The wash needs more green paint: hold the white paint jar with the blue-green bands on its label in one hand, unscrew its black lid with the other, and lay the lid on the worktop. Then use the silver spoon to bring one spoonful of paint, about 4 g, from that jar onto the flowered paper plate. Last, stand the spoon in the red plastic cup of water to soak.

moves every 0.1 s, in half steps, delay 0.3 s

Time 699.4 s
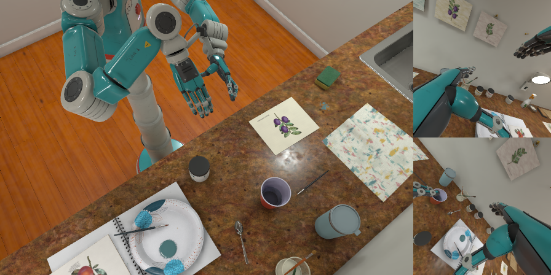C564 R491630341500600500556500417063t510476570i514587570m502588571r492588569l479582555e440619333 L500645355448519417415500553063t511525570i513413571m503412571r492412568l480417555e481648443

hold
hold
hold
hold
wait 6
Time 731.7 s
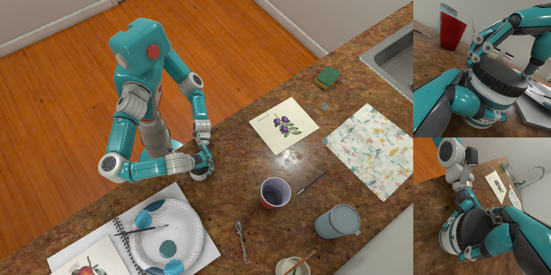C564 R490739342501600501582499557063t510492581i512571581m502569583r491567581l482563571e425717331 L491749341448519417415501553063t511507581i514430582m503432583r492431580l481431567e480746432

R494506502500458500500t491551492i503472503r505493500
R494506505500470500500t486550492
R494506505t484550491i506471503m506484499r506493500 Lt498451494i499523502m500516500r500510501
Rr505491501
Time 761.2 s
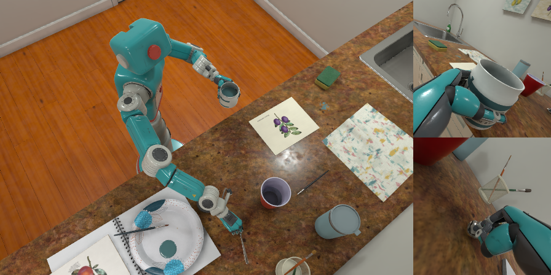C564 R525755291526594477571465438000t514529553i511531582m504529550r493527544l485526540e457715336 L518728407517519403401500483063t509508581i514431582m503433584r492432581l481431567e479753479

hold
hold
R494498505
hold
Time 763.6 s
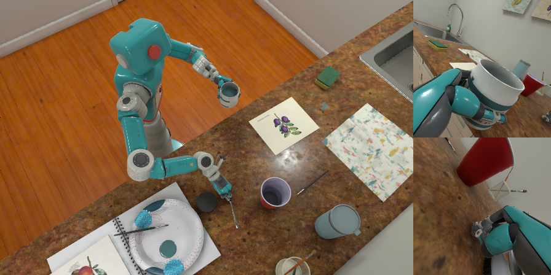C564 R517755323520596478566471431000t514529553i511531582m504529550r493527544l485526540e445713332 L518728407517519403401500483063t509508581i514431582m502433584r492432581l481431567e479753479

R525498550499514498500
R528500547496514498500
R529500546496514498500
R529498546499514498500
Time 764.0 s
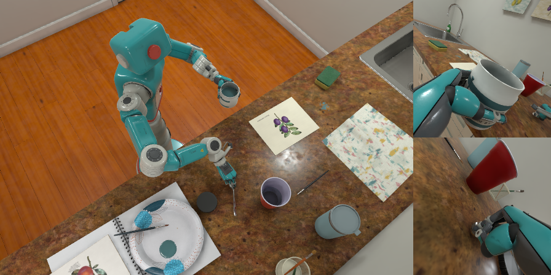C564 R522755334519595475558469424000t514529553i511531582m504529550r493527544l485526540e455713335 L518728407517519403401500483063t509508581i514431582m502433584r492432581l481431567e479753479

R527498543499512498500
R523498536499510498500e541496538
R514492525499508498500e528492529
R507480515
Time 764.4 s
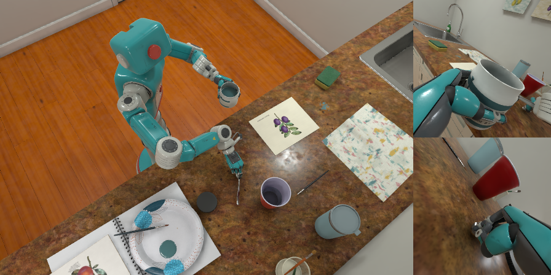C564 R528755343517594472549467419000t514529553i511531582m504529550r493527544l485526540e466713342 L518728407517519403401500483063t509508581i514431582m502433584r492432581l481431567e479753479

R501470507
R498462501
R497466500
R497476500
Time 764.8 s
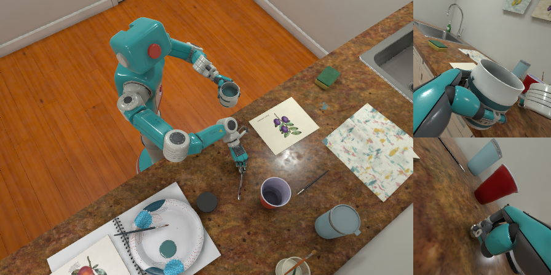C564 R532752348516594470545466417000t514529553i511531582m504529550r493527544l485526540e472712348 L518728408517519403401500483063t509508581i514431582m502433584r492432581l481431567e479752479

R496488501
hold
hold
hold
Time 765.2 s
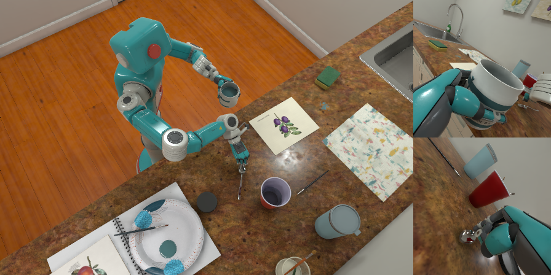C564 R532746348516594470545466418000t514529553i511531582m504529550r493527544l485526540e471709347 L518728407517519403401500483063t509508581i514431582m502433584r492432581l481431567e479752479

hold
R499498498
hold
R499500498
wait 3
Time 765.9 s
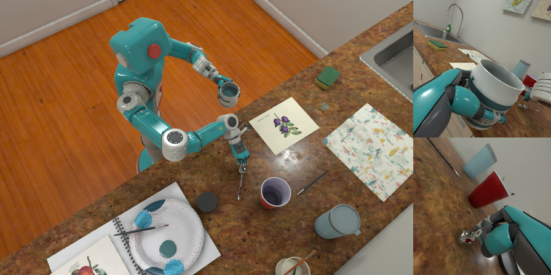C564 R532746347516594470545466418000t514529553i511531582m504529550r493527544l485526540e471709347 L518728407517519403401500483063t509508581i514431582m502433584r492432581l481431567e479752479

Rt500500501i500502501
Rt499499510i499510503m500500506r500499502
Rt498489524i500524503m499505519r500501515l501498508 Li499521503m501518499
Rt497471527i501529501m499524530r499512531l500505524
Rt497467519i502527499m499538527r499536534l497526531
Rt498473506i503519497m499535514r499544521l496543520
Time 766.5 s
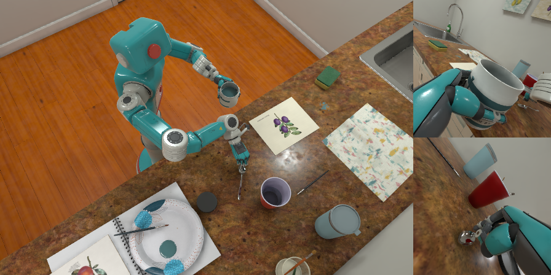C564 R532746347516594470545466418000t514529556i511533583m504529551r493526544l485526540e471709347 L518728407517519403401500483063t509508581i514431582m502433584r492432581l481431567e479752479

Rt499486499m501520502r500530507l497538505
Rm500509499r500515499l499521496
Rr500505499l500507496
R496498501t500513501i500489501m500488501r500491499l500490503
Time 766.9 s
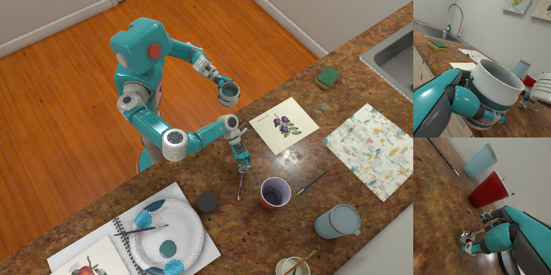C564 R532746347516594470545466418054t510498583i513564584m502561583r492555581l483547572e471709347 L518728407517519403401500483063t509508581i513431582m502433584r492432581l481431567e479752479

R496498498500496500500t500514501l500490504
R495498494500488503500t500513500i500488500m500488500r500489500l500488502
R495498488501482504500t500509499i500492499m500488499r500488500l500490500
R493498482503476503500t500511500i500491500m500488500r500488500
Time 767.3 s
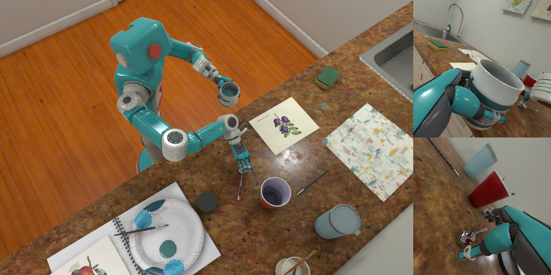C564 R532746347516594470545466418062t510495582i514567583m502567583r492567581l482565570e471709347 L518728407517519403401500483063t509508581i513431582m502433584r492432581l481431567e479752479

R492500478503468503500t500507500i500489500m500492500r500489500l500498499
R492500475504464505500i500495500m500495500r500495500l500497500
R492500475505464506500m500499500r500497500
R492500475505464506500t500507498i500497499m500497499
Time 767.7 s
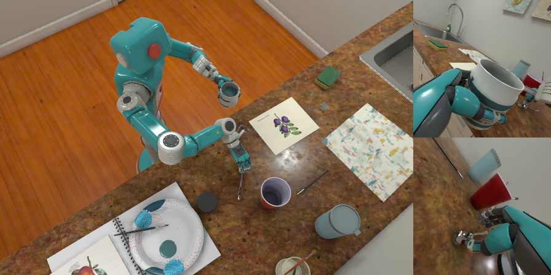C564 R531746345518595473556468423031t510511582i514553583m503550583r492551580l482549572e467709344 L518728408517519403401500483063t509508581i513431582m502433584r492432581l481431567e479752479

R493500477504464507500t500502500i500497500m500499500
R492500475502464506500t500506498i500496499m500498499
R492498475504464505500t500499500i500499500m500500501
R493498477505464506500t500499500
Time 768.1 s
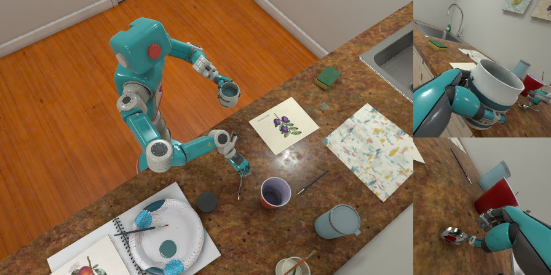C564 R530747339520596482576473440020t510516582i514547583m503545583r492545580l482546572e459710338 L518728407517519403401500483063t509508581i513431582m502433584r492432581l481431567e479752479

R493500477505464506500t500497501m500501500
R494500478504466505500
R494498481501470504500
R494498487501478504500
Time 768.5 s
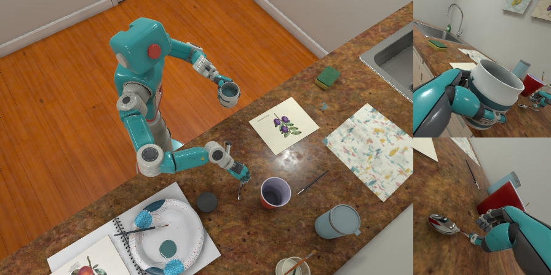C564 R529747334519598490590479462015t510519581i514544582m503544583r492545580l482546572e453711335 L518728407517519403401500483063t509508581i513431582m502433584r492432581l481431567e479752479

R495498491501484502500
R497498497500490500500
R496498501
hold
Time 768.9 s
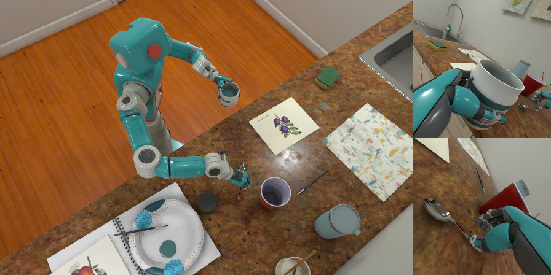C564 R528747329517598496597483481018t510517582i514544582m503545582r492545580l482546572e451711334 L518728407517519403401500483063t509508581i513431582m502433584r492432581l481431567e479752479

hold
hold
hold
hold
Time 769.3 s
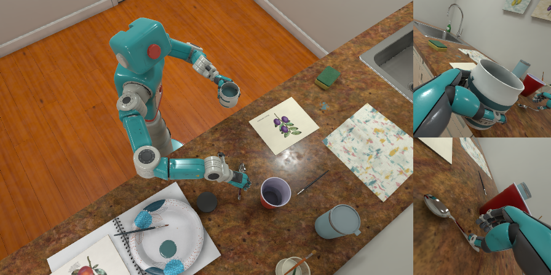C564 R528747329517598497597483485018t510517582i514544582m503545582r492545580l482546572e451711334 L518728407517519403401500483063t509508581i513431582m502433584r492432581l481431567e479752479

R497498505
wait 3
R497506503
R497512503
R495520504
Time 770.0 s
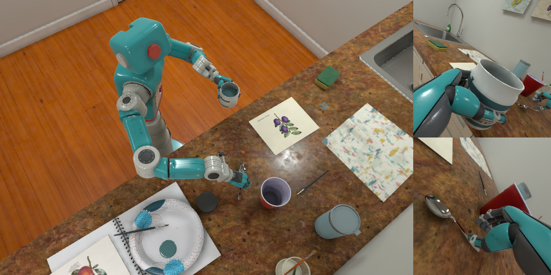C564 R528747329517598497597483485018t510517582i514544582m503545582r492545580l482546572e451711334 L518728407517519403401500483063t509508581i513431582m502433584r492432581l481431567e479752479

R497524505500500500500
R495520504
R497512503
hold
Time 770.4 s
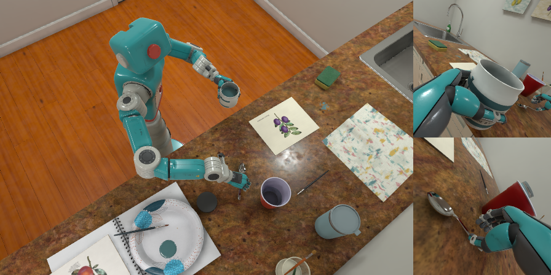C564 R528750329517598497597483485018t510517582i514544582m503545582r492545580l482546572e451712334 L518728407517519403401500483063t509508581i513431582m502433584r492432581l481431567e479752479

R498500504
hold
hold
hold
